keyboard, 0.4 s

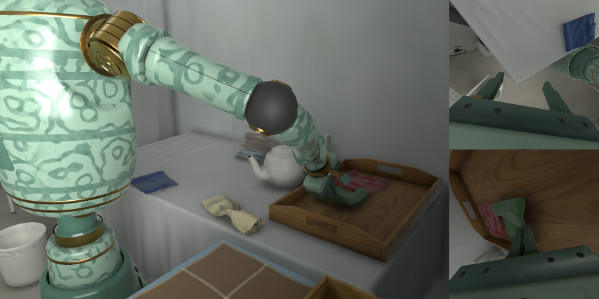R 279 442 920, 42 79 45, -54 62 -57, 5. L -441 211 1388, 1 100 0, 2 0 -100, 81. Base. Camera 495, -1 31 95, 100 5 0

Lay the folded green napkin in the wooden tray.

R> a8 f15 s9 i2 l2 z2
